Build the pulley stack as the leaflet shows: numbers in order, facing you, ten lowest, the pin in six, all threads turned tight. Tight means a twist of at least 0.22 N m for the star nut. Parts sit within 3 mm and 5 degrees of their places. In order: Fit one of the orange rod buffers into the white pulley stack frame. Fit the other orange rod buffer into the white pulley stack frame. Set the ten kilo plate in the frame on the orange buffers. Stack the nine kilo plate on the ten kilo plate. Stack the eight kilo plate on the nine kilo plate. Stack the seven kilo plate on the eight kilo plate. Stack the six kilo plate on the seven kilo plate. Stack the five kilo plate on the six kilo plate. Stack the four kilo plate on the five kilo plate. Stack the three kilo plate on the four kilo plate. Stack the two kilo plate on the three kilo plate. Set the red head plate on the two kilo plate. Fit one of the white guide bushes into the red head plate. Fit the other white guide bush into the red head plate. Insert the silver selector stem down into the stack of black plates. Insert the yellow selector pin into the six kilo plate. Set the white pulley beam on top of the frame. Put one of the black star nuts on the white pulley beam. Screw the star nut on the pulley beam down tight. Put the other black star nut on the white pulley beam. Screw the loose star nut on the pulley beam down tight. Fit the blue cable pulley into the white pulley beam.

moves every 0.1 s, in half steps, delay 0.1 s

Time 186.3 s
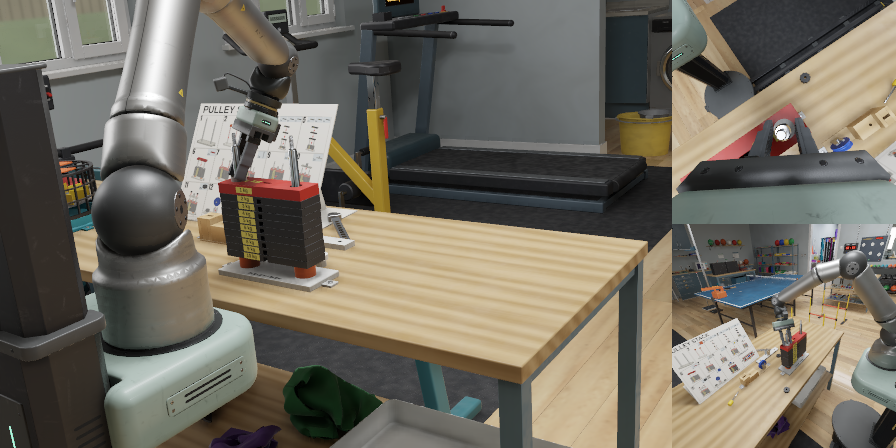C517 R446580616457589482460499592045e443487551

hold
hold
hold
R509486504
R518470509
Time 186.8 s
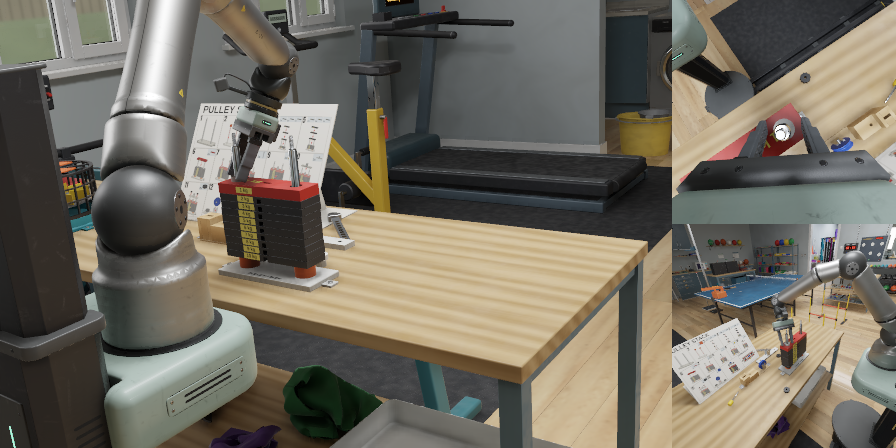C517 R446580616457588482460500592048e444487551

R534456514
R550454524
R575478538
R594508549
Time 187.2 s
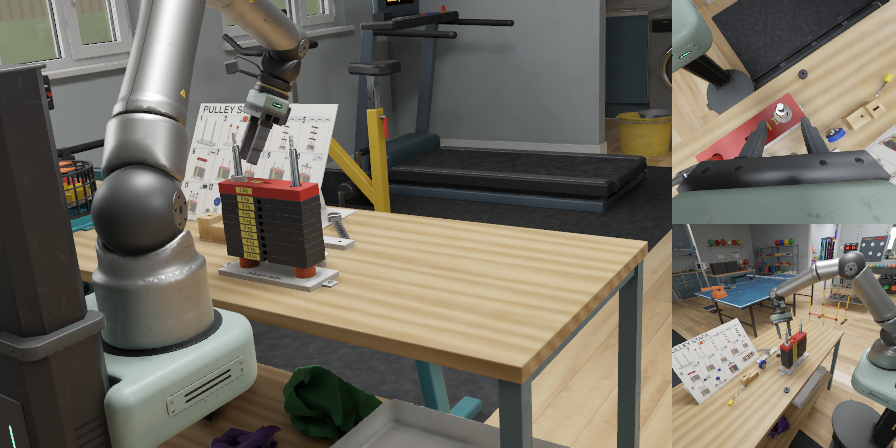C517 R453572620457589482460499592048e446488552

R602538547498502501500
R598558534
R578578503
R556592474
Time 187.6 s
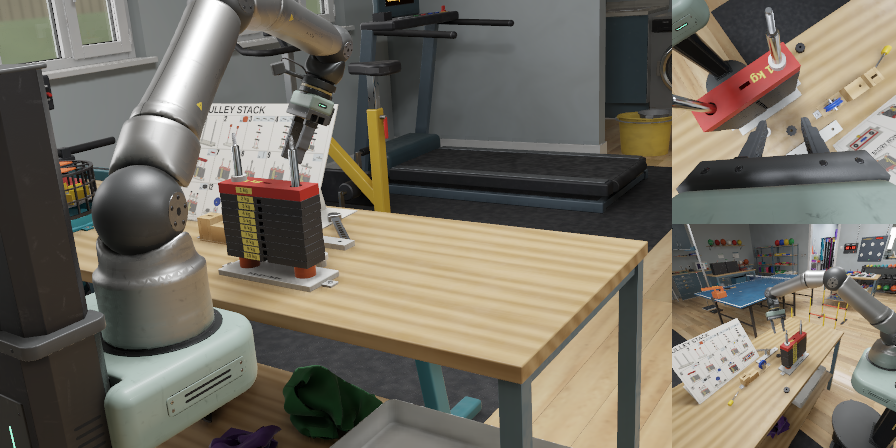C517 R476581629457588481460500592048e461506564

R527594451
R505590439
R494576447
R495564464499502498500
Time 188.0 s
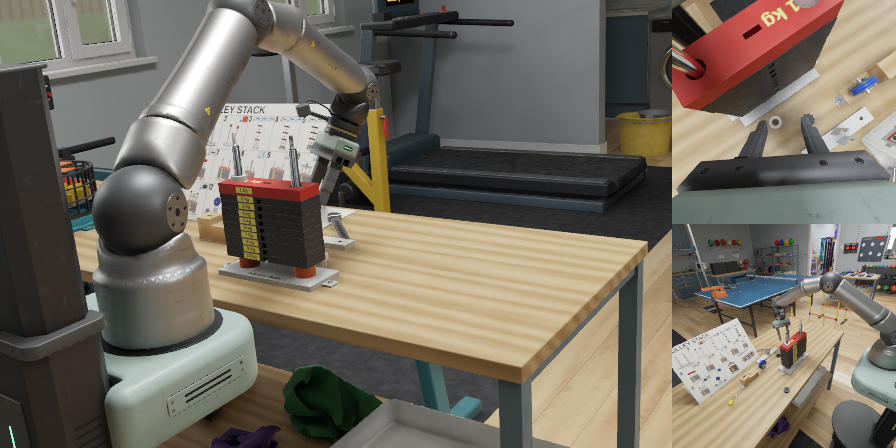C517 R481601618456588482460500592048e463505563

R497548481
R498528492500500500500
R500512500e495506507
hold
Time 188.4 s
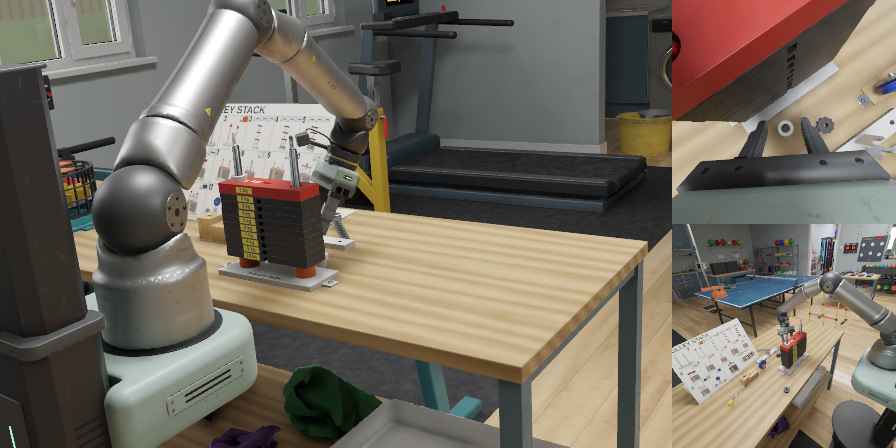C517 R480609615457588482461500592048e464507564

R498500501
hold
hold
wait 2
R500516500
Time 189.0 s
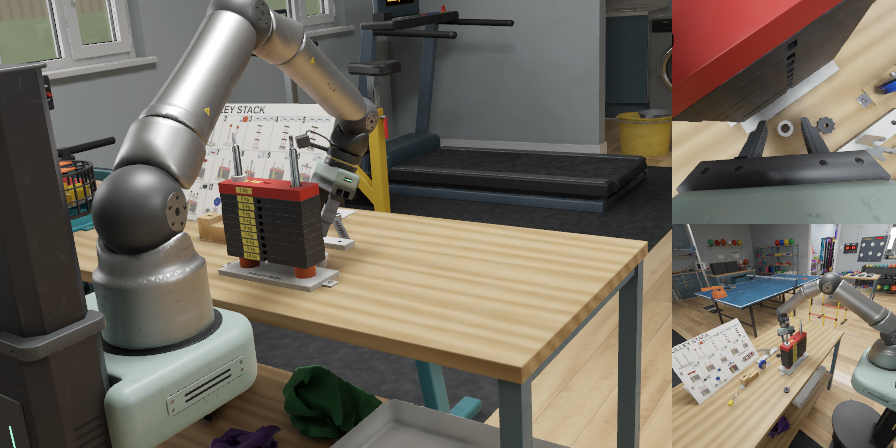C517 R480610615457588482461500592048e463507564

R500534500
R500546500
R500548500
R500540500
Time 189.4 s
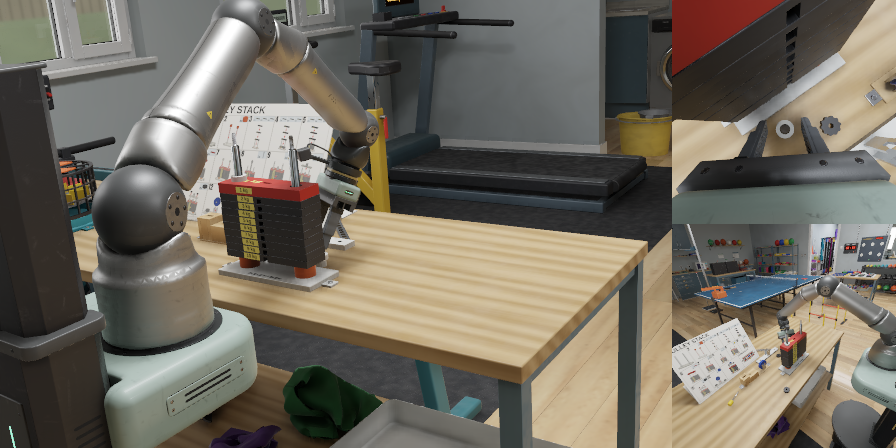C517 R480619615457588482461500592048e464512567

R500526500
R500512500
R500504500
hold
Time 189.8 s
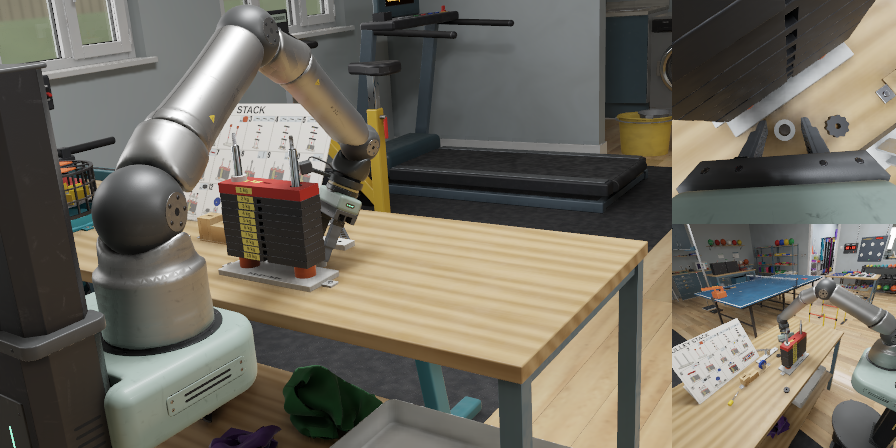C517 R480622615457588482461500592048e465514568

hold
R500500500500500500460
R500500500500500500460
R500500500500500500469
hold
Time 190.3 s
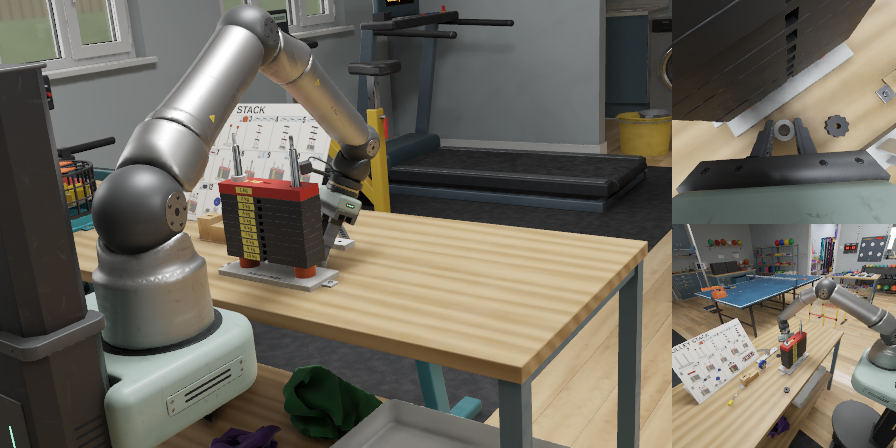C517 R480622615457588482461500592028e465514568

R500498500
R500484500
R500468500
R500462500
R500468500
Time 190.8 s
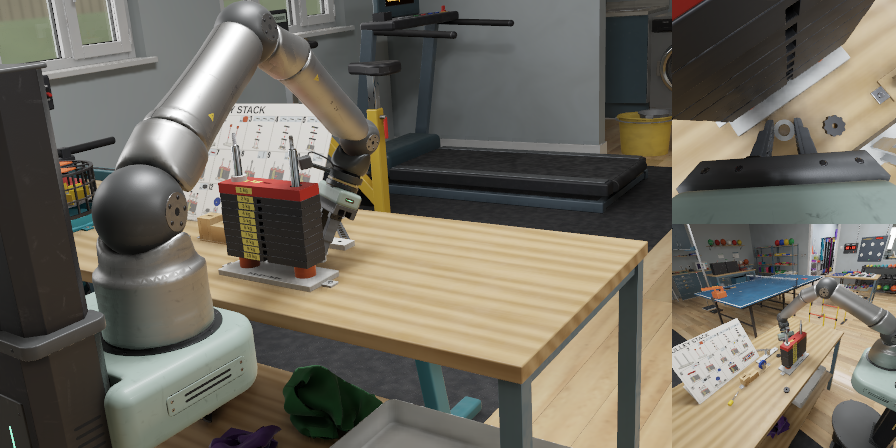C517 R480618615457588482461500592027e464511566

R500482500
R500494500
hold
hold
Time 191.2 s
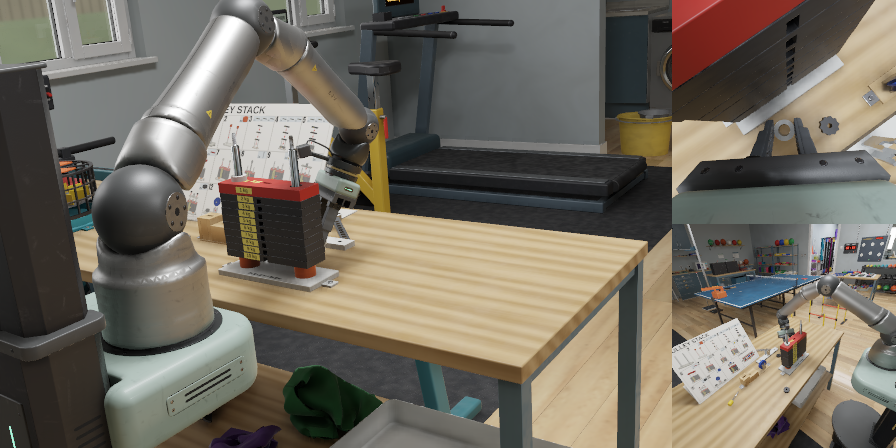C517 R480614615457588482461500592027e464509565

R502486504
R503468510
R507446519
R509428527
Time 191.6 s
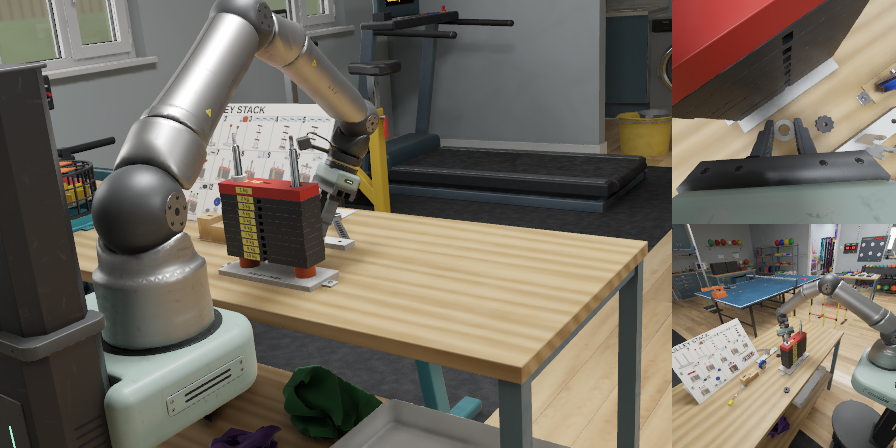C517 R481608617457588482461500592027e463508564

R510410529
R508398525500496500500
R506392513500486500500
R502392499500478500500
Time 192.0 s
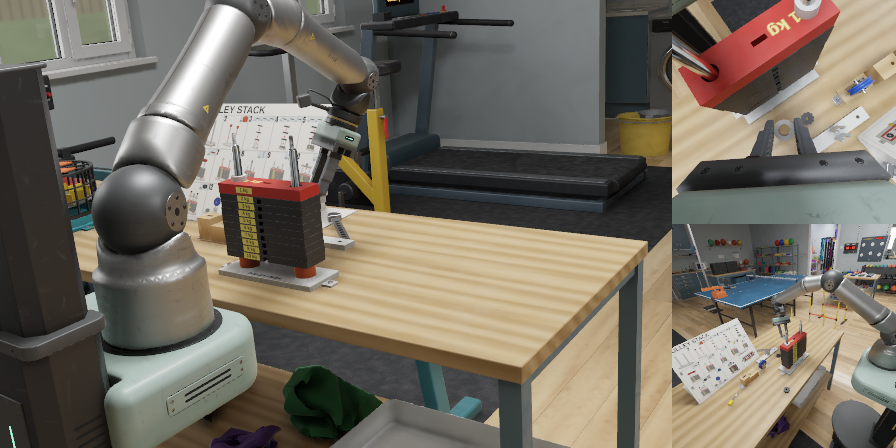C517 R483589622458589481459500591027e463505562

R496394482500472500500
R487398466498470501500
R481406449498468501500
R478416435498468501500
